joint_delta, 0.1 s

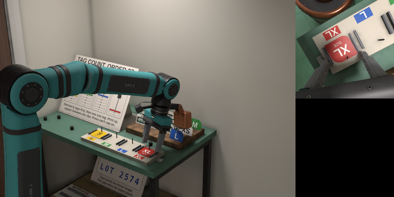R joints 0 0 108 3 87 5, 584 15 40, -26 6 -96, 10 99 3, 73. Camera -355 -1072 786, 60 71 -37, 76 -65 -2

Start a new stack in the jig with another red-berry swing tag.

R492490490500455495497
